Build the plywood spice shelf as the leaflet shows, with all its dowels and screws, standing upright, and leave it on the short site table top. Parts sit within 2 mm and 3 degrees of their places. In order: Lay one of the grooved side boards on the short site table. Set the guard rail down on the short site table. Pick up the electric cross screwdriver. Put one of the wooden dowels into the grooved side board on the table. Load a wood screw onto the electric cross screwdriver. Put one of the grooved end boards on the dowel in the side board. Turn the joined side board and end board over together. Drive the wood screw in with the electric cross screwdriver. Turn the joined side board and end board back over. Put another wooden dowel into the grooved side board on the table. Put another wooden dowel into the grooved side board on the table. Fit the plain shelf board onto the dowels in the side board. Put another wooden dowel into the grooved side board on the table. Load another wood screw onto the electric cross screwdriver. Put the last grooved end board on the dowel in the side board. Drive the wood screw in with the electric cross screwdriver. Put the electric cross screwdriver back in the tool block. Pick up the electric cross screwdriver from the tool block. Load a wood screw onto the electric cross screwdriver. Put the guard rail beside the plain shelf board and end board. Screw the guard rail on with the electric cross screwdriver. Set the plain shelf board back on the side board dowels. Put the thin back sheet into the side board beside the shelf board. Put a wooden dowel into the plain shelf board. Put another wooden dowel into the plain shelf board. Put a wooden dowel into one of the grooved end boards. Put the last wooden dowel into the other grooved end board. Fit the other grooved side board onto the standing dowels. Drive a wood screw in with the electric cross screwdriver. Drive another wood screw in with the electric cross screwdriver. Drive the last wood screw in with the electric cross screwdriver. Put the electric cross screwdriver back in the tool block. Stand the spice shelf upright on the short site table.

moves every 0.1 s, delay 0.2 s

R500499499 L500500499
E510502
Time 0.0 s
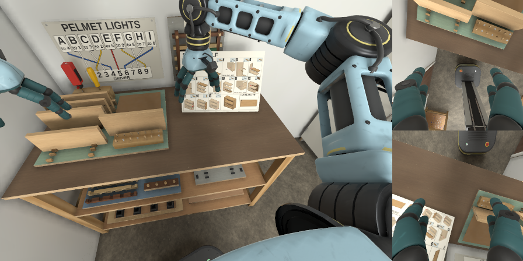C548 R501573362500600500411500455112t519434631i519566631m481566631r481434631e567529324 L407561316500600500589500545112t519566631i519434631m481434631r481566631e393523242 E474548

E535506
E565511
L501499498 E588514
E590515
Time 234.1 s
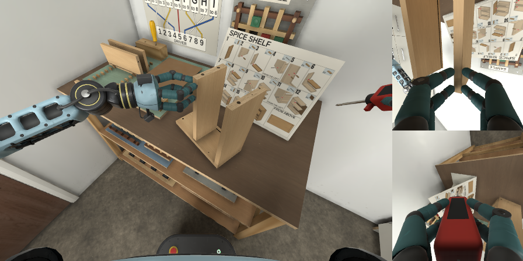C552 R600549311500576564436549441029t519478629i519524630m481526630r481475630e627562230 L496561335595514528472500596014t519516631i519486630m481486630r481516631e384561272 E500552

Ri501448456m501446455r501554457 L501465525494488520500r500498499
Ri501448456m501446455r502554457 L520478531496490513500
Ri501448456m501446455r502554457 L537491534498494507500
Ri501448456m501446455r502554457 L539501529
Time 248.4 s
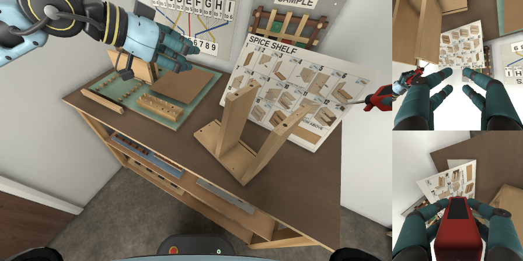C552 R601549311500577564436549441029t519478629i519524630m481526630r481475630e628562229 L495543339578550537457501590017t519516631i519483631m481484631r481517631e391539279 E500552

Ri502448456m502446455r502554457
Ri502448456m502446455r502554457
Ri502448456m502446455r502554457
Ri502448456m502446455r502554457
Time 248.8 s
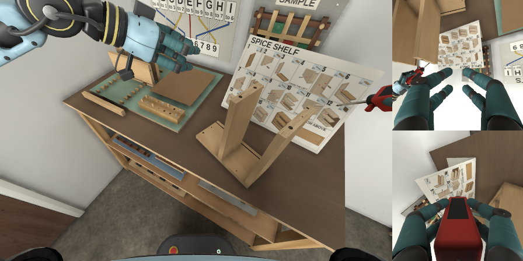C552 R600549310500576565436549441029t519478629i519524630m481526630r481475630e627563230 L495543339578550538457500590017t519516631i519483631m481484631r481517631e389539280 E500552

Ri502448456m502446455r502554457
Ri502448456m502446455r502554457
Ri502448456m502446455r502554457
Ri502448456m502446455r502554457
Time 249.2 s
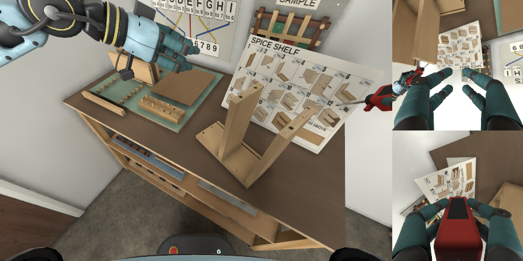C552 R600549311500577564436549441029t519478629i519524630m481526630r481475630e627563230 L495543339578550538456500590017t519516631i519483631m481484631r481517631e390539280 E500552

Ri502448456m502446455r502554457
Ri502448456m502446455r502554457
Ri502448456m502446455r502554457 Lr500499500
Ri502448456m502446455r502554457 L497506503500501501500
Ri502448456m502446455r502554457 L493515509499501503500
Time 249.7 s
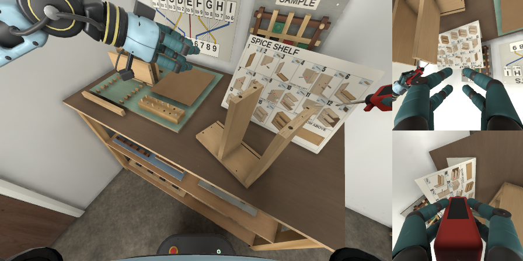C552 R600549311500576564436549441029t519478629i519524630m481526630r481475630e627563230 L495543339578550538456500590017t519516631i519483631m481484631r481517631e390539280 E500552

Ri502448456m502446455r502554457 L488528519498502506500
Ri502448456m502446455r502554457 L483540527496503509500
Ri502448456m502446455r502554457 L481548532496504511500
Ri502448456m502446455r502554457 L479552534496505512500
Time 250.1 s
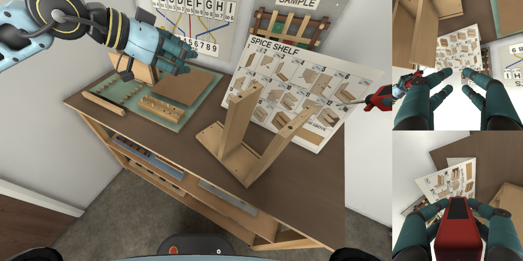C552 R600549311500576565436549441029t519478629i519524630m481526630r481475630e626563230 L494546341577552537457500590017t519516631i519483631m481484631r481516631e390540281 E500552

Ri502448456m502446455r502554457 L479552534496505512500
Ri502448456m502446455r502554457 L479552534496504512500
Ri502448456m502446455r502554457 L479553535496504512500
Ri502448456m502446455r502554457 L479553535496504513500
